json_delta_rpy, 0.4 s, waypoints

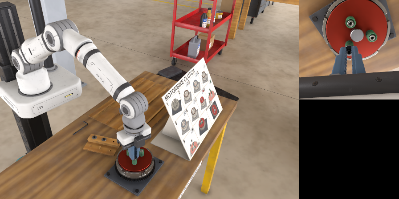R 749 36 115, -1 0 -100, 19 98 0, 9. Base. Camera 1215 -395 803, -56 60 -57, 72 69 3

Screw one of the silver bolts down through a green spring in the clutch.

{"arm": {"position": {"x": 0.2, "y": 0.0, "z": -4.1}, "rotation": {"roll": 0.0, "pitch": 0.0, "yaw": -6.3}, "grip": 0.00}, "base": {"forward": -0.1, "left": 0.0, "turn_left": 0.0}}
